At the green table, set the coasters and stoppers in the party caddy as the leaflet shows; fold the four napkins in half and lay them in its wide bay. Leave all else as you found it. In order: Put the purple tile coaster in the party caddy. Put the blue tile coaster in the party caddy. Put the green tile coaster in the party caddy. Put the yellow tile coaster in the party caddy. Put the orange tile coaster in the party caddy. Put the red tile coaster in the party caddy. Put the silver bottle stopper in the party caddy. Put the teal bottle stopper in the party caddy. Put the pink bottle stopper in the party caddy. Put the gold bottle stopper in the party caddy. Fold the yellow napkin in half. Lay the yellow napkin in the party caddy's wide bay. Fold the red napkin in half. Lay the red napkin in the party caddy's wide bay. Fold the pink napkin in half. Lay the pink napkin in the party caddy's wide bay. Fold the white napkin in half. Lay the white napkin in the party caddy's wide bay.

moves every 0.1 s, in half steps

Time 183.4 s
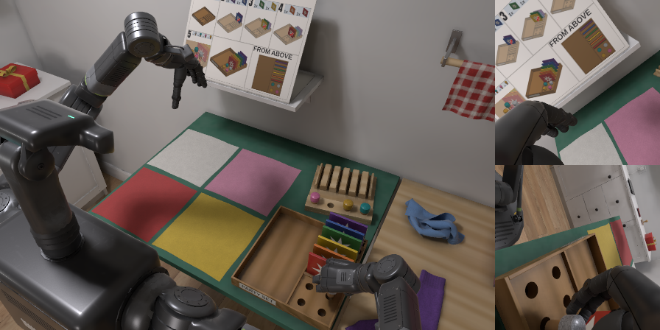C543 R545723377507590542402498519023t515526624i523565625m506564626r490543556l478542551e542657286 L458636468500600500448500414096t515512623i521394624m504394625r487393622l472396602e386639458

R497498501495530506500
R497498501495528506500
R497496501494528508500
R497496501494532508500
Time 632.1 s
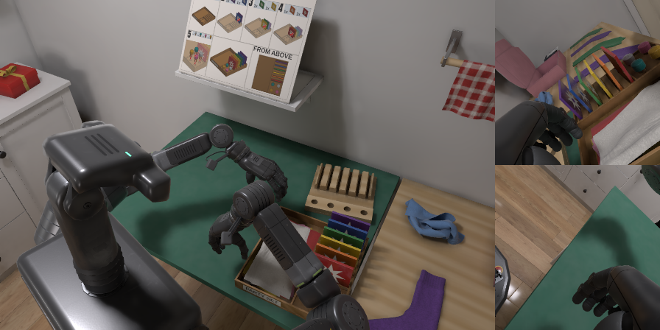C543 R483713398518598490414521546059t515509624i521584625m504584625r487585622l473587609e537692338 L508711446524596487415528545060t514491624i521416625m504416625r488415622l472413609e406690445

B485504500
B470508499
B456511499
B447514499
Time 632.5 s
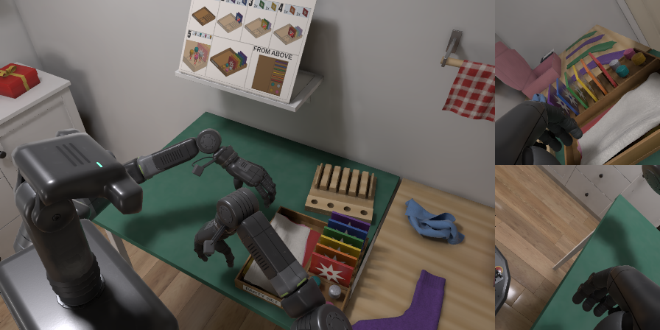C543 R471713391518598490414521547060t515509624i521584625m504584625r487585622l473587609e528692332 L496712439524596486415527546060t514491624i521416625m504416625r488415622l472413609e396690440

B445514500
B448513499
B457511499
B470508499
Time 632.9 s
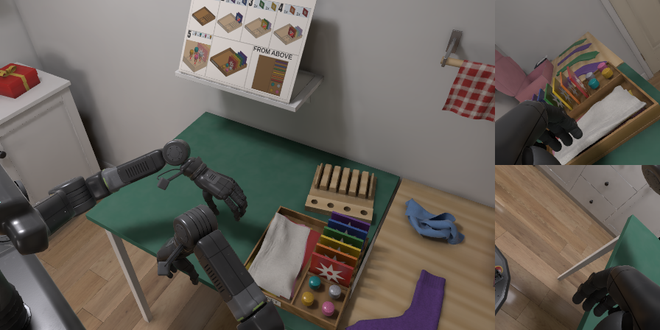C543 R453712381519598490414521547060t515509624i521584625m504584625r487585622l473587609e508692321 L479711429525596487416528546060t514491624i521416625m504416625r488415622l472413609e378690428

B486504500
hold
hold
hold
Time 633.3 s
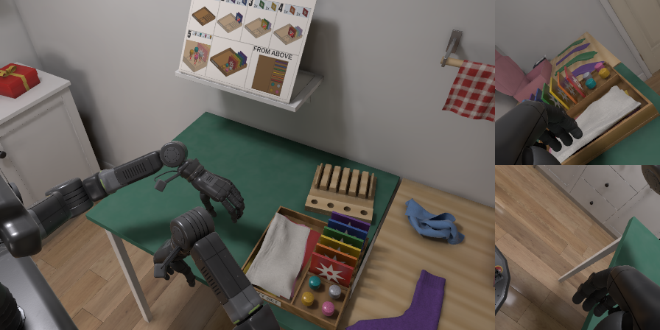C543 R451713380518598490414521547060t515509624i521584625m504584625r487585622l473587609e505692319 L477712428524596486415528546060t514491624i521416625m504416625r488415622l472413609e375690427

hold
hold
hold
hold
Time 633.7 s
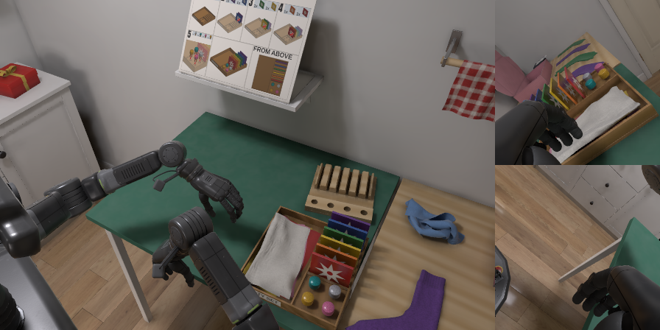C543 R450712379519598490414521547060t515509624i521584625m504584625r487585622l473587609e505692319 L476711427524596487416528546060t514491624i521416625m504416625r488415622l472413609e374690427

hold
hold
hold
R505498498l500499500
R513498500t500502500r500498500l500498500
